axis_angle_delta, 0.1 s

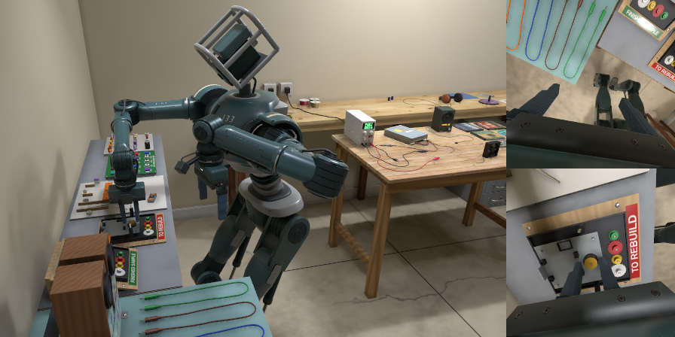R 433 -52 52, 0 0 -100, -96 26 0, 30. L 284 289 233, 0 0 -100, 0 -100 0, 110. Base. Camera 647 1144 755, -45 -79 -41, -87 49 0

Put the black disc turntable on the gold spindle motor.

right position: -0.5 -2.0 1.1
left position: 0.0 0.0 0.0
base: 0.0 0.0 0.0
